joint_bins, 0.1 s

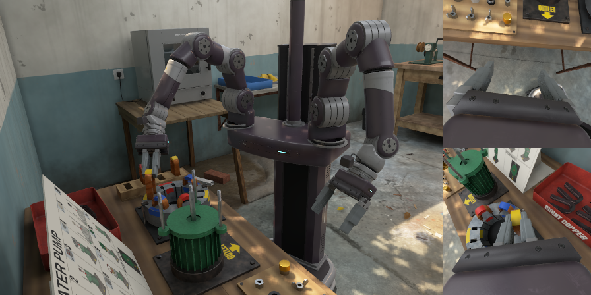R joints 11 12 43 89 -86 -37 -132, 557 -151 145, 60 49 -63, 64 -77 1, 18. L joints 48 9 43 112 87 40 23, 379 333 77, 59 -29 -75, -46 -89 -2, 94. Torso joints 625. Base. Camera 1075 573 532, -72 -61 -35, -63 77 -5

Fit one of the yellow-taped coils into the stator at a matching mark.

128 131 133 124 134 127 120 1 128 128 128 128 128 128 128 255 128 128 128 128
